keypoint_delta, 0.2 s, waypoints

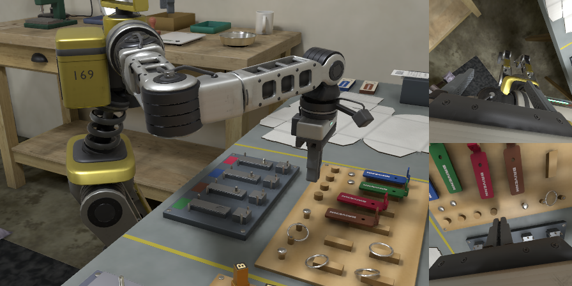R 188 398 793, 0 100 0, -45 0 -89, 4. L -138 155 1388, 0 100 0, 26 0 -96, 110. Base. Camera 457, 0 39 92, 100 0 0

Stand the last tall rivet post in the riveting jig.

R401500470496500496500500504 L500500500 B500499500
